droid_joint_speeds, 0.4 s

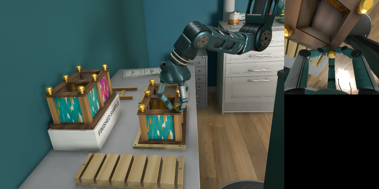R joints -97 8 101 -25 -78 -142, 73 395 156, 0 -1 -100, -54 -84 1, 25, tips 0 -22 152, 18 10 151, -17 10 151. Torso joints 833. Base. Camera -560 735 525, 86 -30 -40, -37 -92 -11

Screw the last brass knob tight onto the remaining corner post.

[-0.09, 0.06, -0.08, -0.34, -0.25, 0.58, 0.97, 0.000, 0.046, -0.022, -0.054, -0.033, -0.038, 0.055, -0.034, -0.039, 0.000, 0.000, 0.000, 0.000]
